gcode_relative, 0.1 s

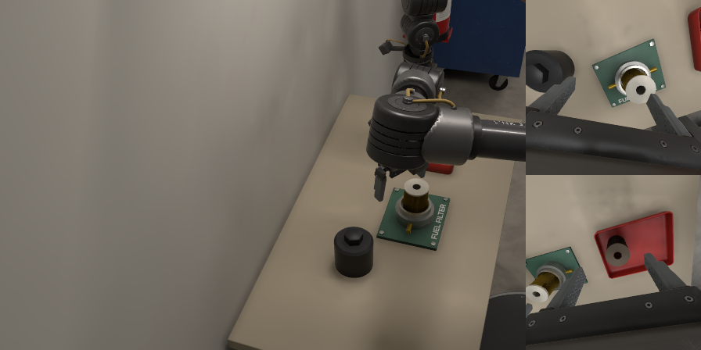R 379 -205 180, 0 0 -100, -30 -95 0, 90. L 420 55 153, 8 -10 -99, -77 -64 0, 110. Camera 493 1133 1187, 16 -72 -68, -99 -12 -10

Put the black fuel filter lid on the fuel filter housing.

T2 G91 G1 X16.3 Y17.3 Z-3.0 A0.9 B0.9 C0.7 S110.0
